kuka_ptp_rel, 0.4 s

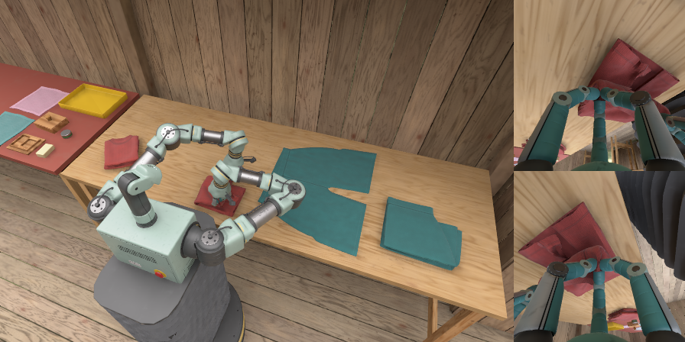R joints 85 34 -74 137 -125 107 128, 350 -68 81, 8 26 -96, -51 84 18, 2, tips 0 -11 144, 7 4 142, -7 3 142. L joints 108 -9 -111 66 -98 107 -85, 496 -67 81, -8 19 -98, -50 -86 -13, 2, tips 0 10 144, 8 -4 143, -8 -4 143. Torso joints 243. Base. Camera -394 -577 1226, 62 26 -74, 36 -93 -3

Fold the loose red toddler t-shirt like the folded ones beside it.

R: PTP_REL {A1 -6.11, A2 7.52, A3 2.25, A4 1.64, A5 0.73, A6 -6.28, A7 -3.85}
R: GRIP(18.1)
L: PTP_REL {A1 -1.69, A2 -4.20, A3 -1.30, A4 -3.46, A5 -1.27, A6 -0.79, A7 1.19}
L: GRIP(19.8)
